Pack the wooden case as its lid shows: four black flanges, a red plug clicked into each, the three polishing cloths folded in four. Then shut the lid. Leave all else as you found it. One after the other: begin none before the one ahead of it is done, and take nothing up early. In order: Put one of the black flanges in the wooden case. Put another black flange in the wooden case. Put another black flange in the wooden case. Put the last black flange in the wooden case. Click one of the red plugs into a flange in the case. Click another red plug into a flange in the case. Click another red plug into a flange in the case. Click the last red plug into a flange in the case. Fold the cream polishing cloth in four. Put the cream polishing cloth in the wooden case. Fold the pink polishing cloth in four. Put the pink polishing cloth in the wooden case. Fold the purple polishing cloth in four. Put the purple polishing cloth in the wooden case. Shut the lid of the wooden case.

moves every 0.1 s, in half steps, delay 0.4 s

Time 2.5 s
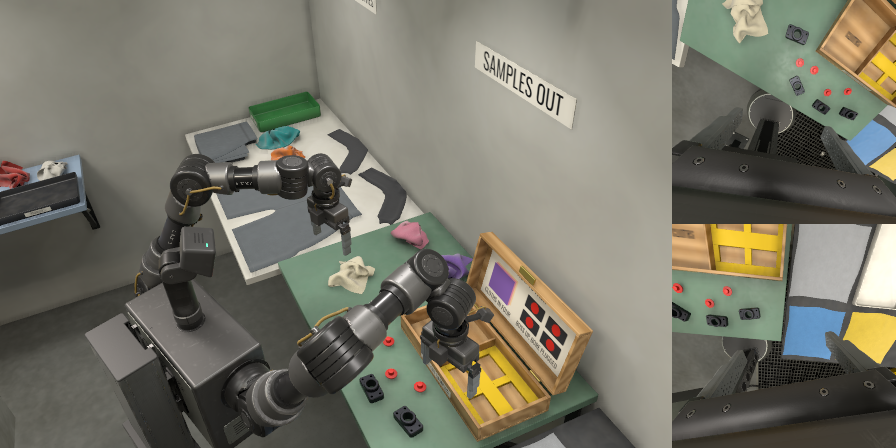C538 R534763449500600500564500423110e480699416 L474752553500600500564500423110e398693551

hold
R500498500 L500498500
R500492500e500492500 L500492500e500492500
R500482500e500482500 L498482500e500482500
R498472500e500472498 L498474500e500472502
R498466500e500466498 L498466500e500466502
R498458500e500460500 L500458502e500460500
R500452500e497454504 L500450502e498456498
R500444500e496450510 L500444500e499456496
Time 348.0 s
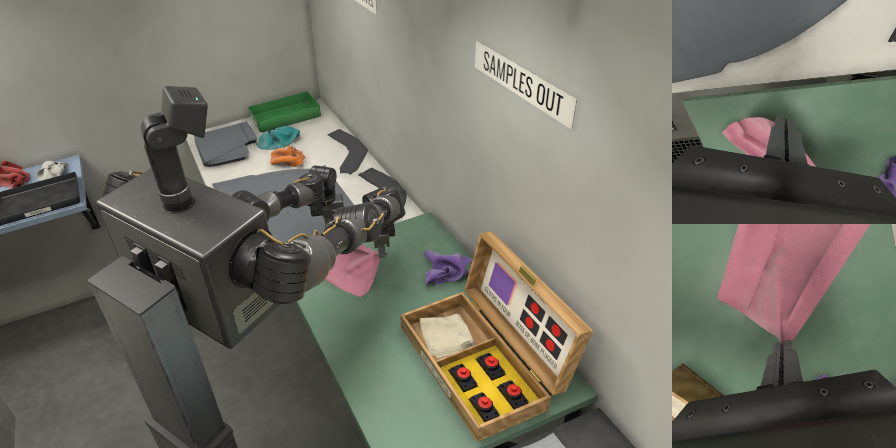C538 R508821618502600506497494600002e495742548 L466822656505600503600495505002e410761599

R519438483527500486500e561504447 L509440469518496477500
R517444485522500488500e573480451 L512444474516496478500
R517446481520498489500e569474453 L516444478518498479500
R520440479520498487500e560478453 L522438477520500479500
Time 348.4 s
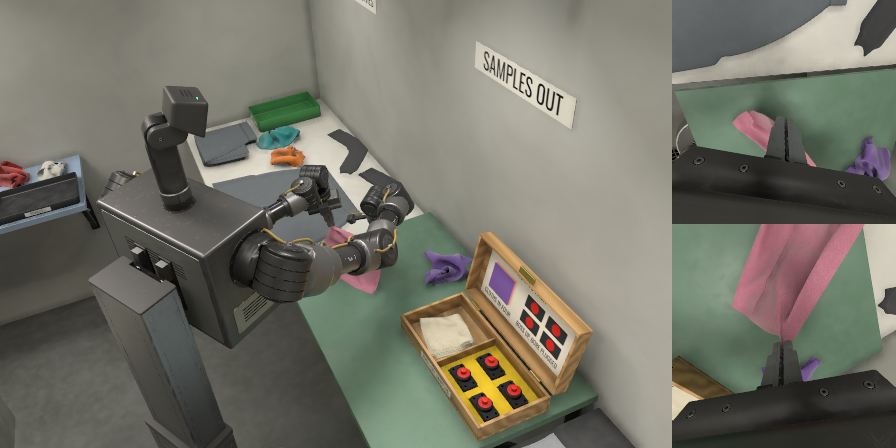C538 R510810614509597523495477597002e503753535 L468811650519597514598480506002e402773591

R524434480523498484500e559474453 L524434478521500481500
R526432478523500484500e559466453 L526432478523500482500
R528432480523500484500e558458455 L527434482523500482500
R527434482521500483500e556452457 L527434482521500483500
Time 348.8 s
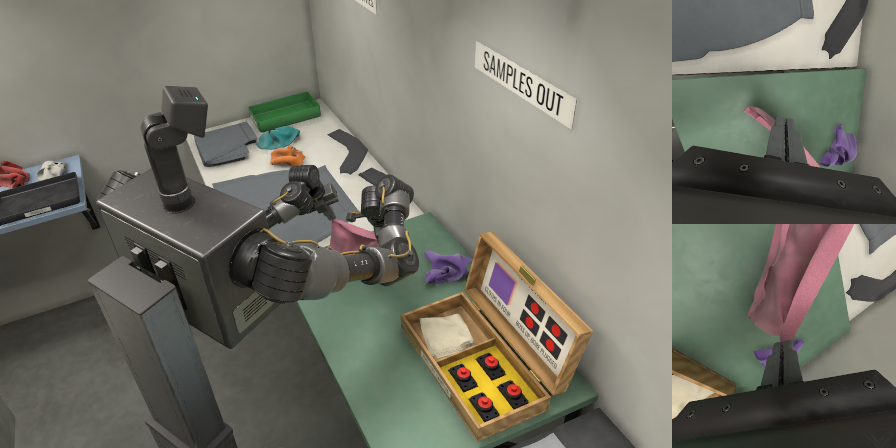C538 R514799611519590539491462592002e516749526 L471799645534590527593464504002e397777589

R525442484519498485500e547452461 L525442484519500485500
R520450487516500488500e538458468 L520452487516500487500
R514464490512500492500e528468476 L516466488512502490500
R509476493507500493500e521472485 L509476493507502493500
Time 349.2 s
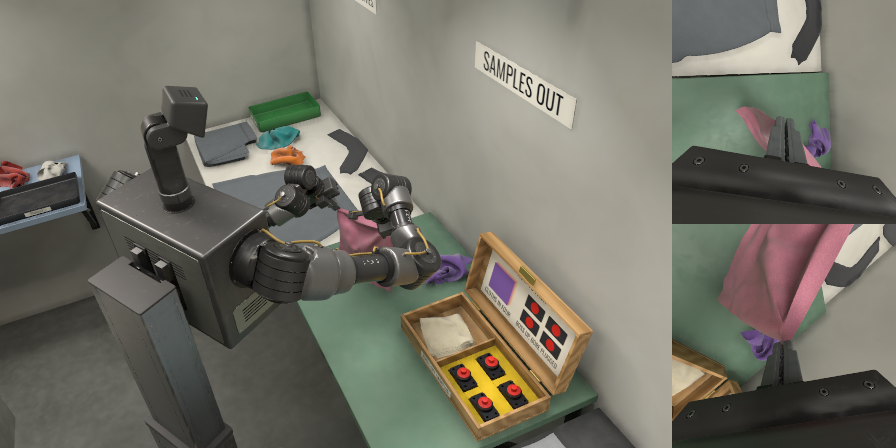C538 R519785607529580553486449585002e528741516 L476785640544580541588452498002e393777593

R505488497 L505486497505500497500
R502494498502500498500
hold
R500500500
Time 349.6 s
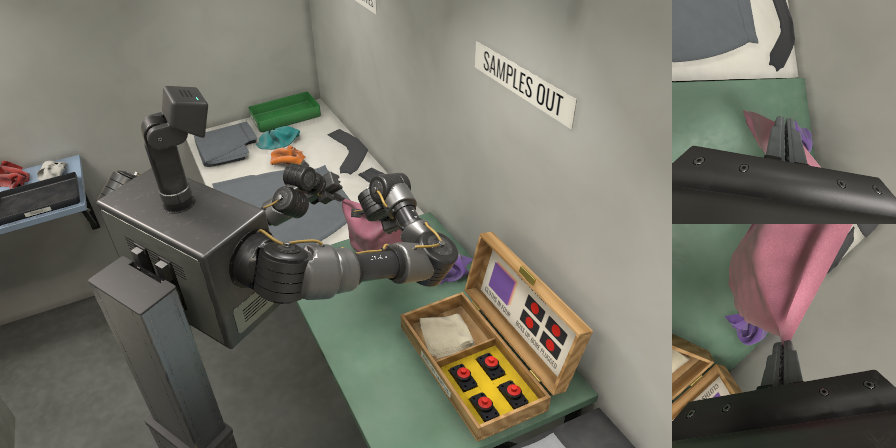C538 R523775604535572560481442579002e534734511 L480776638551571548584446492002e392776597

hold
hold
hold
hold
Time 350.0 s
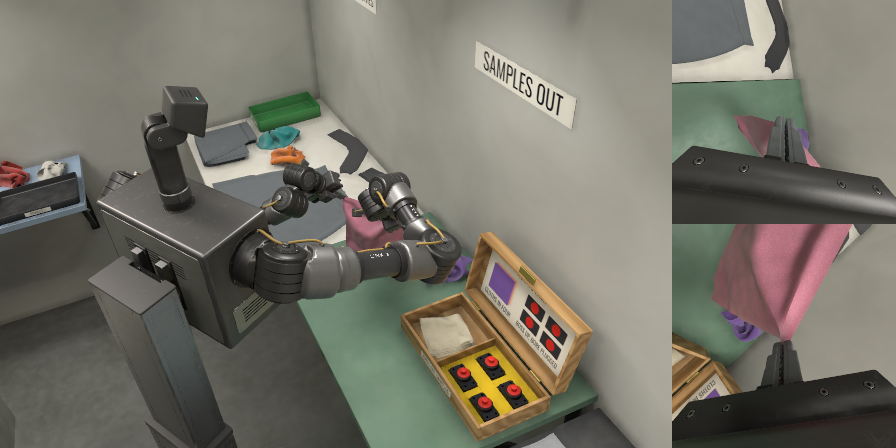C538 R523774604536570561480441579002e535733511 L481775638551570549583445491002e392775599

hold
hold
hold
hold
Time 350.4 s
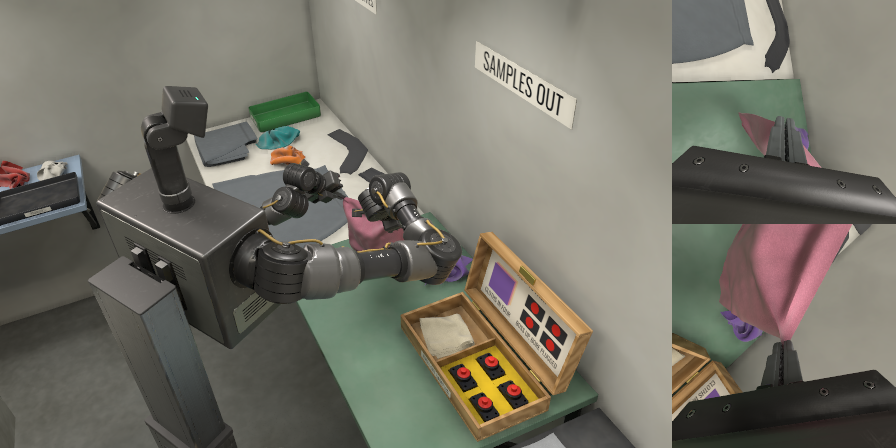C538 R524774604536570561480441579002e535733511 L481775637551570549583445491002e392775599

hold
hold
hold
hold
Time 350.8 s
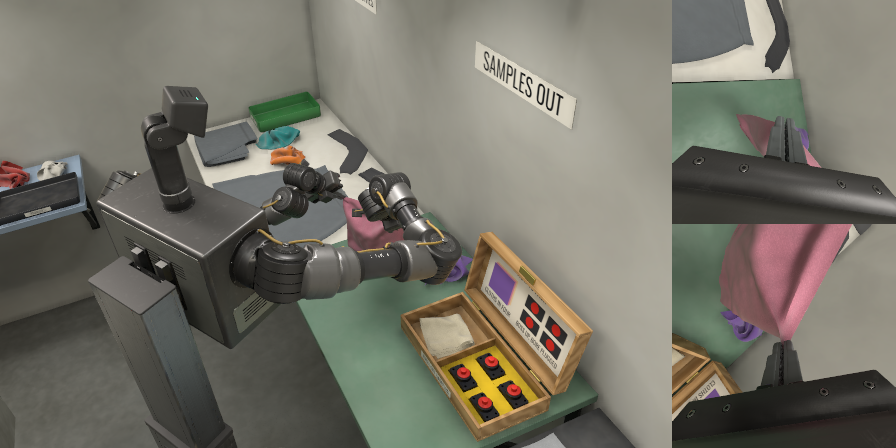C538 R524774604536570561480441579002e535733511 L481775637551570549583445491002e392775599

hold
hold
hold
hold
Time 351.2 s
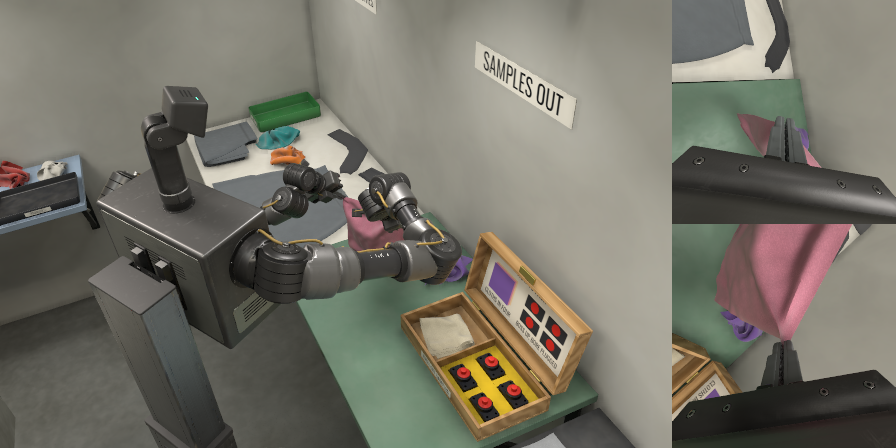C538 R524774604536570561480441579002e534733511 L481775638551570549583445491002e392775599

hold
hold
hold
R500502500 L500502500
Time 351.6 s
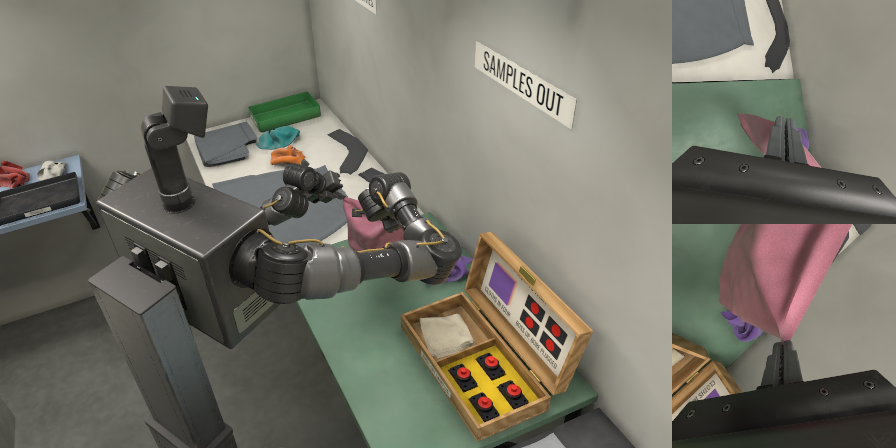C538 R524774604536570561480441579002e534733511 L481775638551570549583445491002e392775599

R502506502 L502504502500500498500
R503512505 L503510505
R505518505 L505518505
R505526505 L507524507e515514460
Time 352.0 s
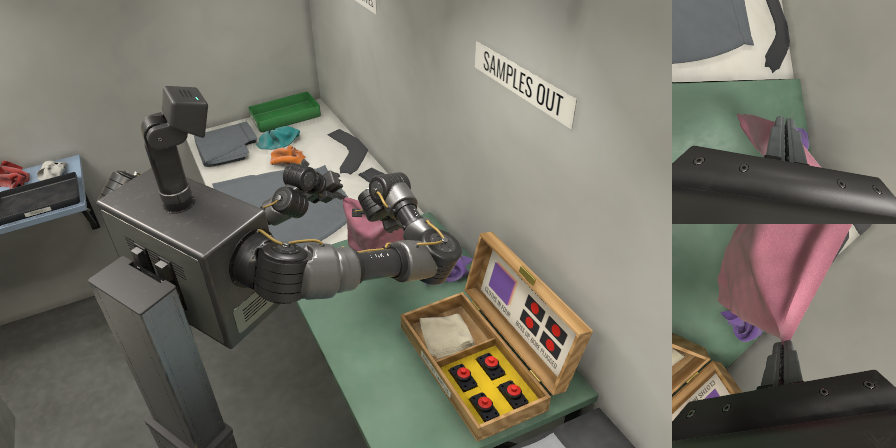C538 R524775604536570561480441579002e534733511 L481775638551570549583445491002e392775598

R505532505 L505530507498500500500e516516454
R500534500500500502500 L500532498
R493534491 L491534490498500502500
R482534477495500503500 L481534479495500503500
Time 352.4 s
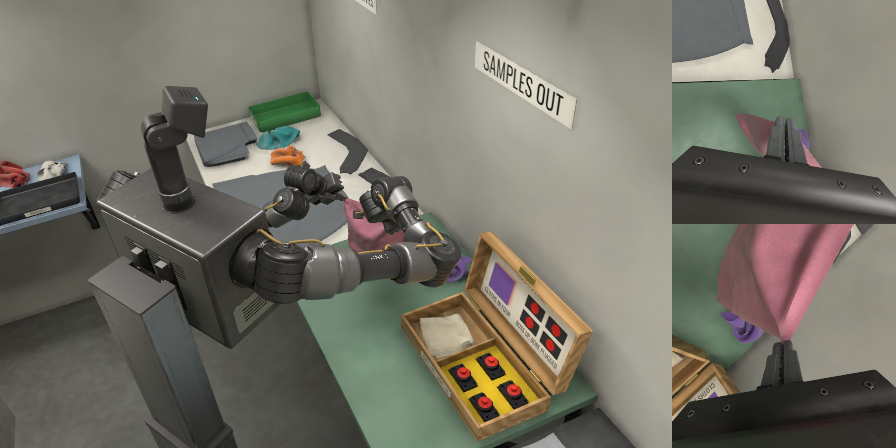C538 R524778605536570561480442579002e534736510 L482779639552570549583445491002e393777593

R471534465493500505500 L473534467493500505500
R468532462493500507500 L468532462493500505500
R468534460493500507500 L466534460491500507500
R470532461493500507500 L468534460491502507500
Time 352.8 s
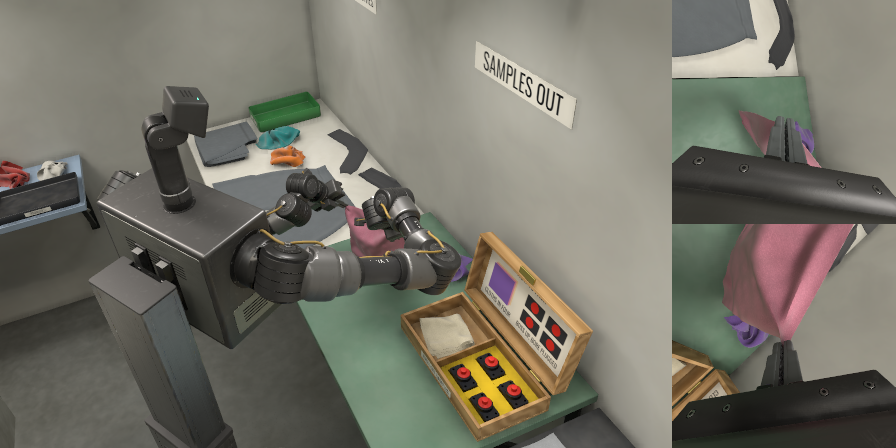C538 R523786603535572560481442580002e533740507 L480786637551572547584446493002e393781587

R468534458491500507500 L470534461493500507500
R468534460491498505500 L470534459493500507500
R468534462493498505500e499500496 L468534460493500507500
R468536462493500505500e506490499 L468534460491500505500
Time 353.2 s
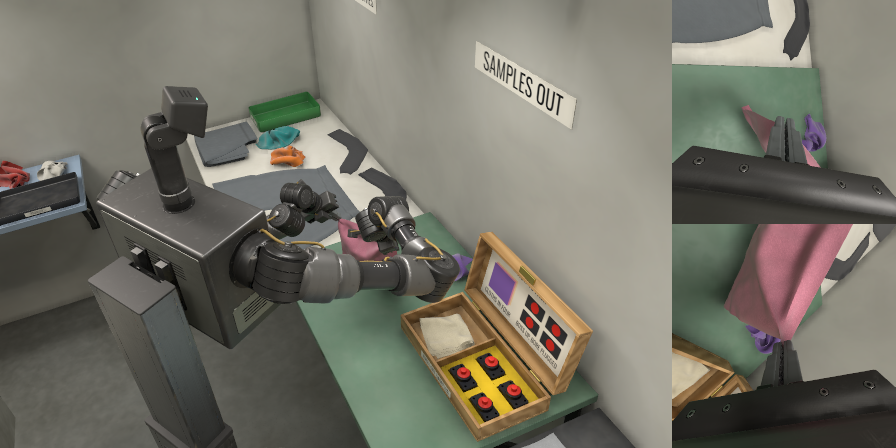C538 R517792595531576557484445582002e533743505 L474793629548576543586449495002e385783589

R470534461493500507500e504486501 L468534460491500505500
R470536461493500507500e502490500 L468536460493500505500
R470536461493500507500e500498498 L470534463493500505500
R470538461493500505500e498502498 L470538463493500507500
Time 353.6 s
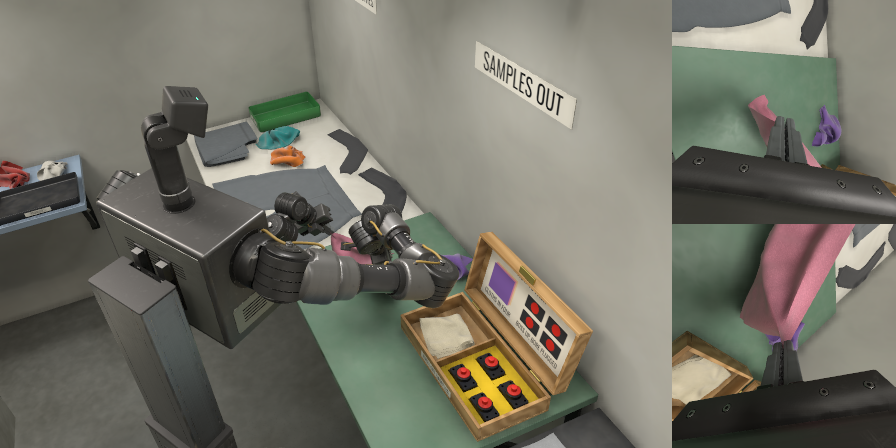C538 R510800587528580553485449585002e533744504 L468800621545580540588452498002e379784592

R470536461493500505500e500500498 L470536463493500507500
R472534463493500505500e498504498 L472536463493500505500
R471534465493500505500 L473534465493500505500
R477528470493500505500 L477528470495500503500
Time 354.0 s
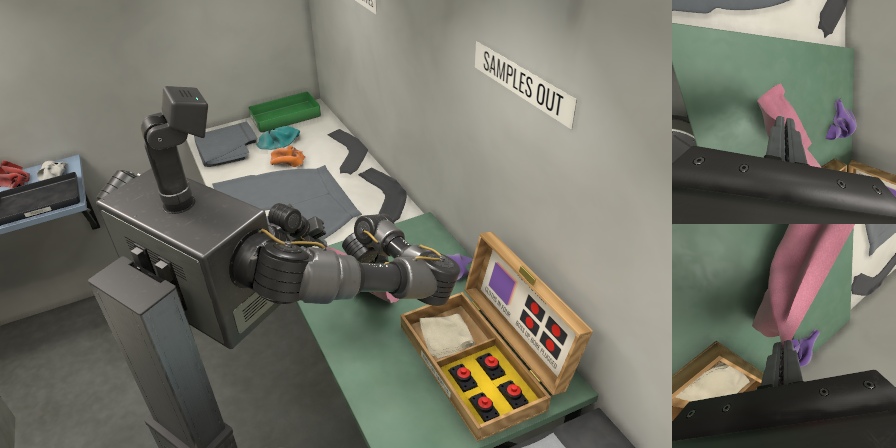C538 R504807579525584549488453587002e533744503 L461807613541584535590456500002e373786592

R482522477495500503500 L482520477495500503500
R488516484495500503500 L487514484
R492510488 L491510490498500502500
R497504495
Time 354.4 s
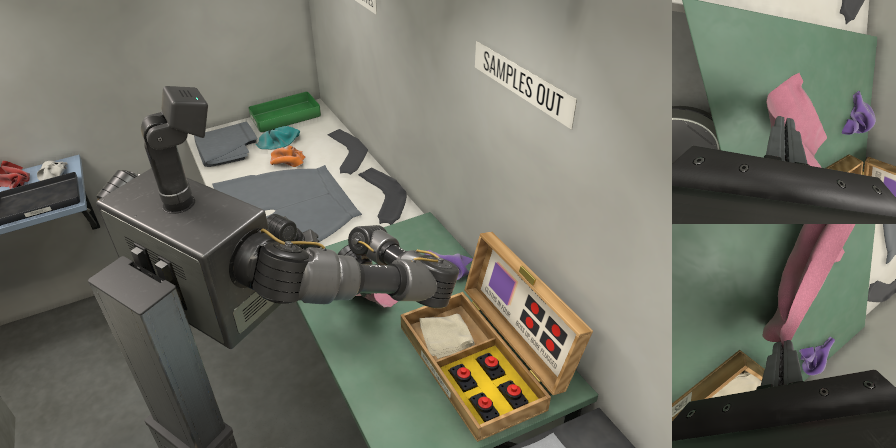C538 R498814572522587545489456589002e532746502 L456814606539587532591459502002e368788591

hold
hold
hold
hold
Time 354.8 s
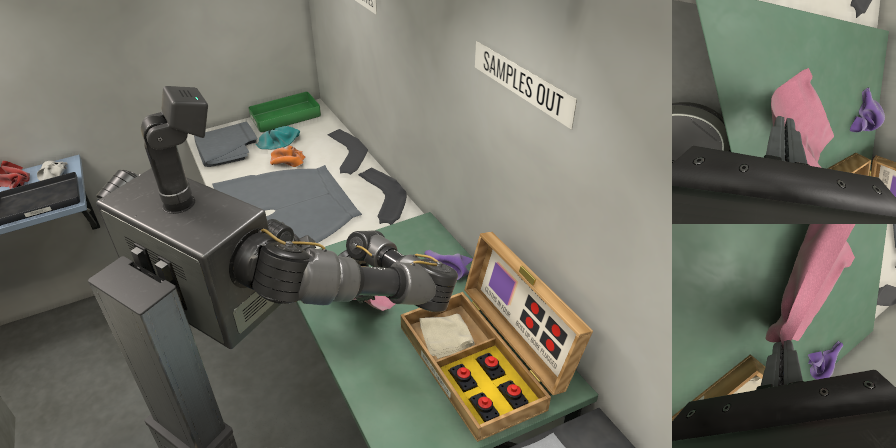C538 R496816569521588543490458590002e532747502 L454816603538588530591460503002e366788590

Le493504493
Le484508485
Le481510481
Le483510479
Le485510479
Le485510479
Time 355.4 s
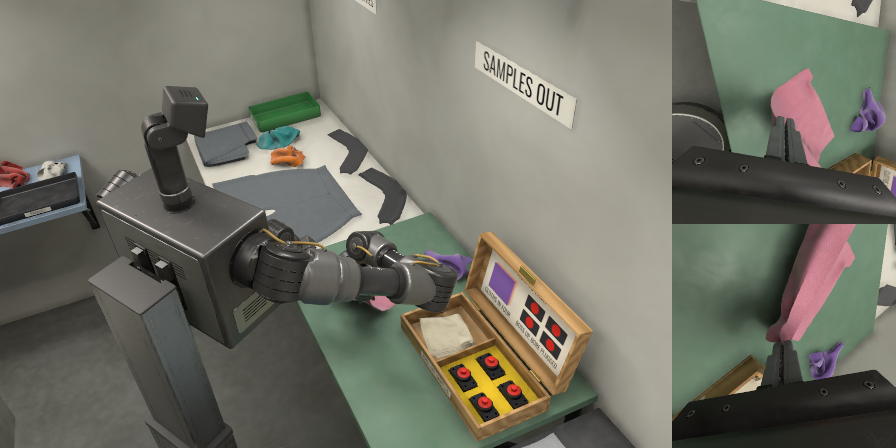C538 R497816570521588543490458590002e532747502 L454816603537588530592460503002e365789589

hold
R502500502 L502502502e497508479
R505502505498500502500 L505502505498500502500
R509504510495500503500 L510504512495500503500
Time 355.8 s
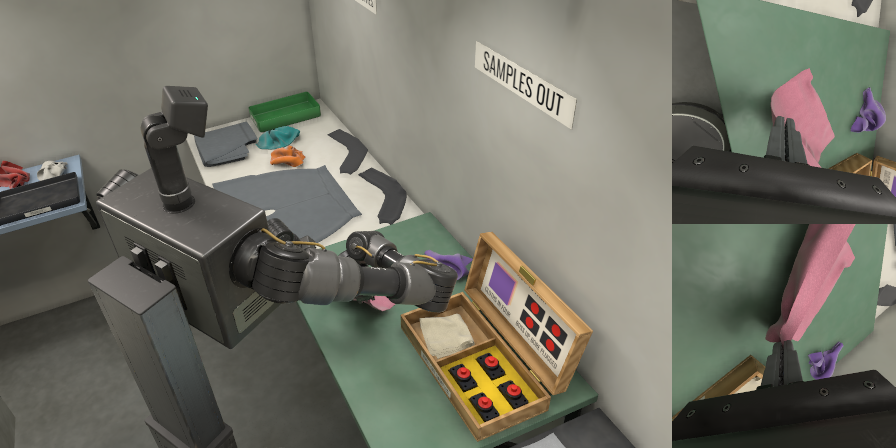C538 R496816569521588543490458590002e532747502 L454816603537588530592460503002e361791585

R514506514495500505500 L515506517495500505500
R517508521493500505500 L520508524495500507500
R522510524491502507500 L524508528493500507500
R522512526491502507500 L525512531491500507500
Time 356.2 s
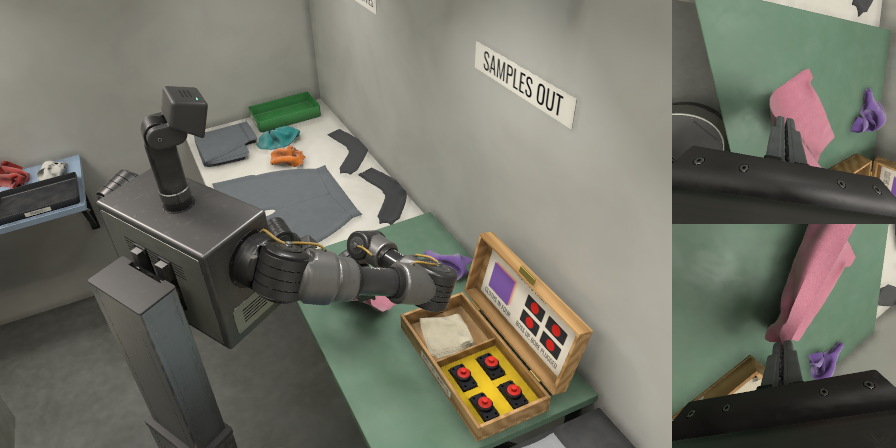C538 R497817570520589542490459591002e532747502 L455817605537588529592461503002e363792580

R522514524491500507500 L523516530490500509500
R522518524489500506500 L524518528492500509500
R522522524489502506500 L522522526492498511500
R520524524489502506500 L522524528492498511500
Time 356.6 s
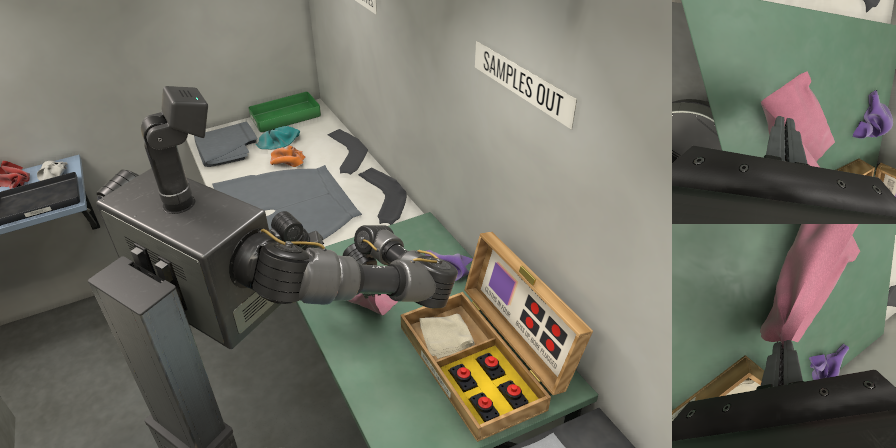C538 R502819575516592537492464593002e532746504 L460819610532592524594465505002e372792574

R520526524489500506500 L522524528492498511500
R521526522487500504500 L520524526492500509500
R519526519487502504500 L518524523492500509500
R515524517489502506500 L517526521492498509500
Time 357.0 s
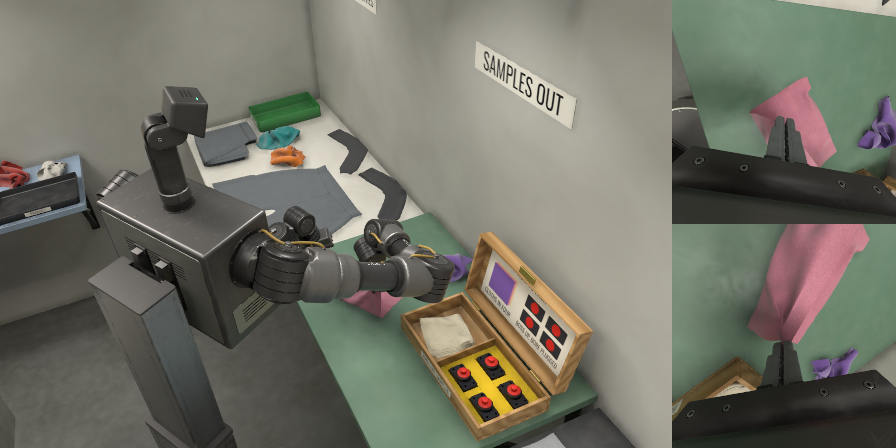C538 R506823580512595529494471596002e530745509 L464823616525595518596473508002e383789574

R513524516489500506500 L515524519492498509500
R512524514489500506500 L512524514492500509500
R510524512489500506500 L510524512492500511500
R509524510489500506500 L510524514490500509500
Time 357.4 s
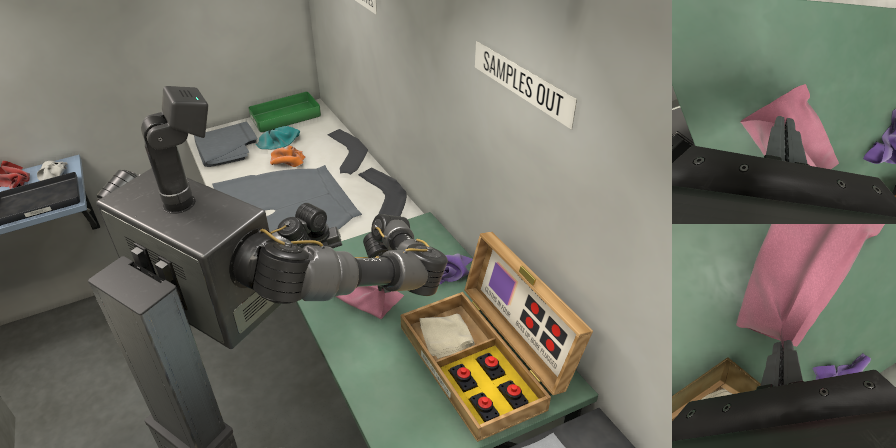C538 R510829584508597521496479598002e527745515 L468829621519597513597480509002e392785575

R509522510491500505500 L508522512492500509500
R507518507493500505500 L507518509493500507500
R505514505493500503500 L505514507495500505500
R506510503496502501500 L504508503
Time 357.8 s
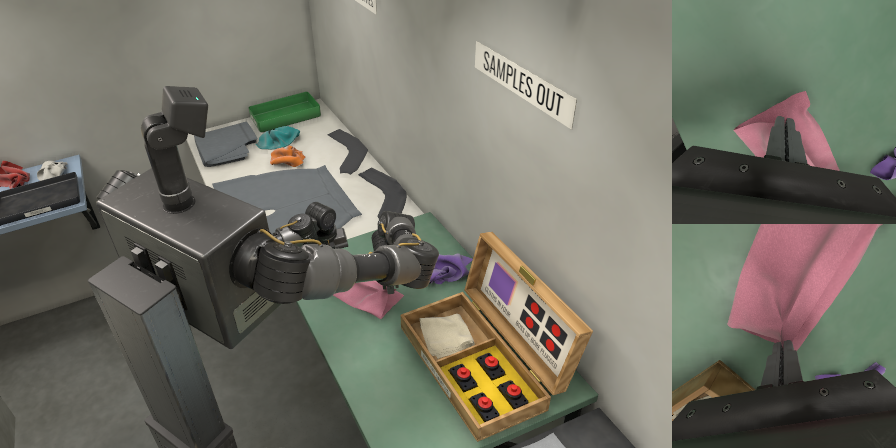C538 R512834587503599513497487599002e522745522 L471834623512599506599487511002e399780578

L502504502500500502500
R500502500498500500500
hold
hold
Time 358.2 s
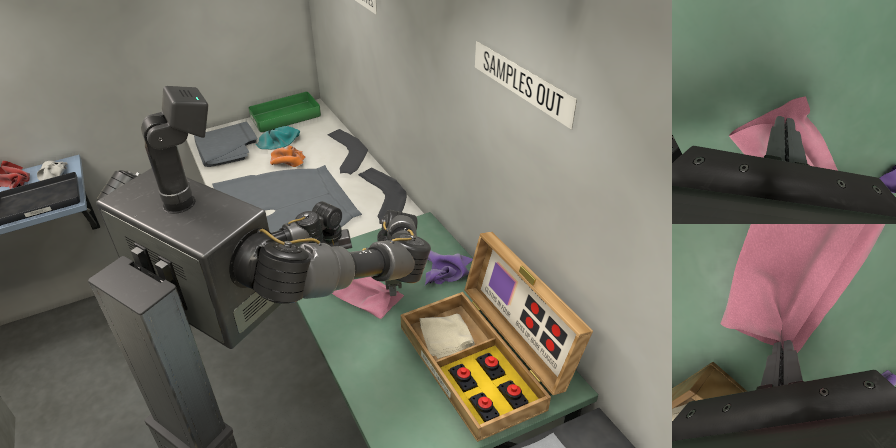C538 R513837589501600509497491600002e519745526 L472837625509600503599491511002e404777580

hold
hold
R502498500500500500540 L498500500500500500540
R500498500500500500540 L498500500500500500540
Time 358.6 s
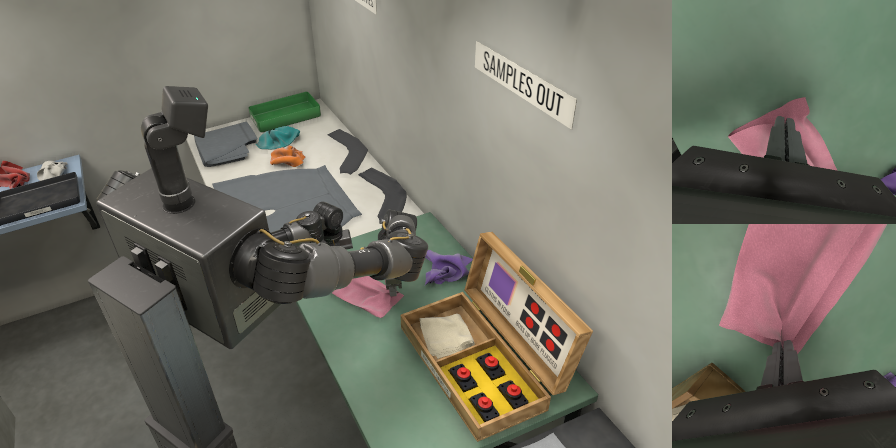C538 R513837589501600508497492600002e518745527 L472837625508600502599491511002e404776581

R500500500500500500540 L500500500500500500540
R500500500500500500536 L500500500500500500540
R500500500 L500500500500500500528
hold
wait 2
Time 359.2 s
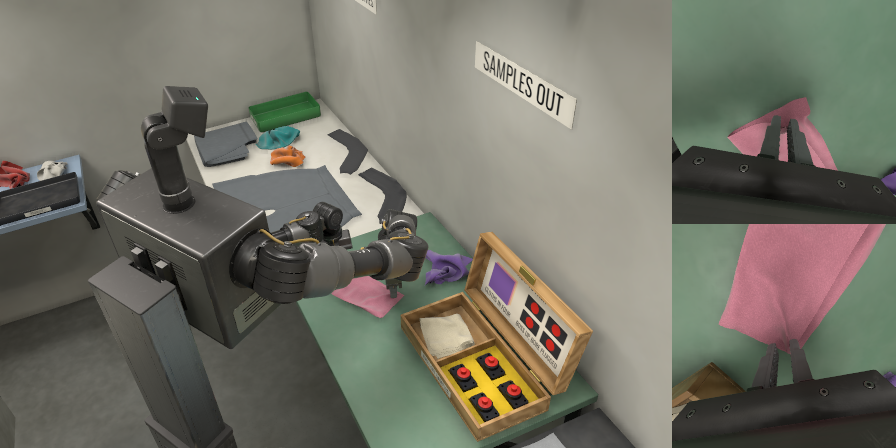C538 R514837589501600509497492600032e518745527 L472837625508600502599491511025e404776580

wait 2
Le495500507
Le490502512
Le487504516
Le491502519
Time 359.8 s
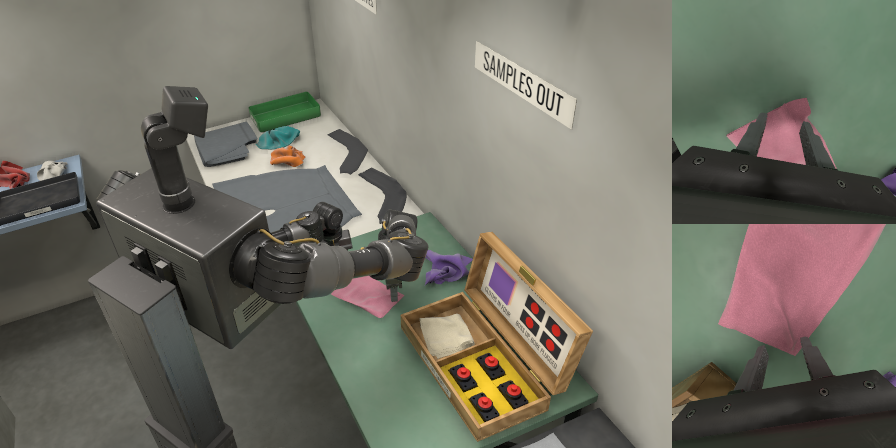C538 R514837589501600509497491600046e518745527 L472837625508600502599491511046e404776581

Le492498521
Le496494522
Le500490524
Le502488527
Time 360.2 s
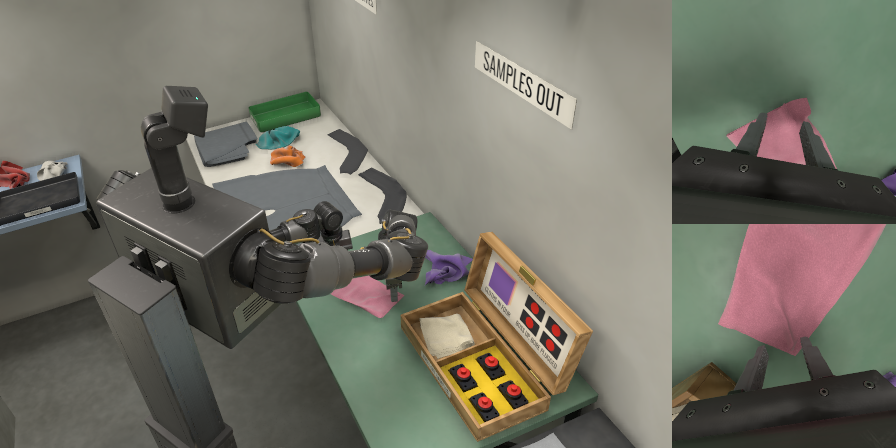C538 R514837589501600509497492600046e518745527 L472838625508600503599492511046e401777584

Le503484529
Le505480531
Le508476536
Le510472538
